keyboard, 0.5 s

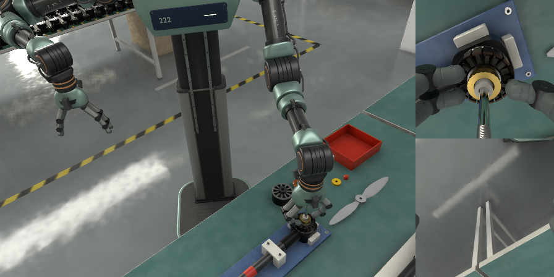R -431 574 782, 0 100 0, 100 0 4, 126, tips 0 -75 146, 12 74 147, -12 74 147. L 201 793 569, 0 100 0, 98 0 19, 35, tips 0 27 129, 12 -25 131, -12 -25 131. Base. Camera 868, -6 64 77, 100 10 0

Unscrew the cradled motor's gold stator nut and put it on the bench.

L> f1 e59 x2 thumb 0 -3 0 index 0 3 1 middle 0 3 0
